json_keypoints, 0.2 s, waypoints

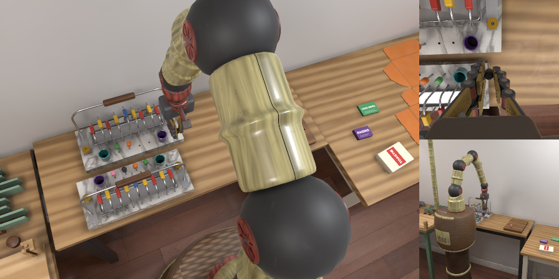R 554 13 113, 0 -1 -100, 12 -99 1, 13. Base. Camera 85 142 1005, 40 -22 -89, -30 -95 10
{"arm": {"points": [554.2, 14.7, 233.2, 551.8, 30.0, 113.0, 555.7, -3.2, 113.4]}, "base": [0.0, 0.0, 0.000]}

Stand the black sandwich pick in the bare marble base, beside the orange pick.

{"arm": {"points": [567.5, 70.0, 231.5, 566.1, 80.0, 111.5, 568.5, 59.8, 111.5]}, "base": [0.2, 0.0, 0.000]}
